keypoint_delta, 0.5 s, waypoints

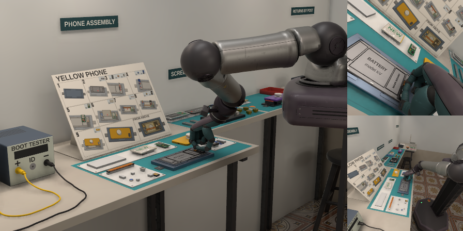R 89 513 1579, 0 100 0, -72 0 69, 0, tips 18 40 106, 20 50 107, 6 43 73, -10 40 65, -22 39 59. Camera 525, 0 24 97, 100 0 0

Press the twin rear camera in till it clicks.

R500520499501499500502499500t502516491i503486491m500500494r500500494l501500496
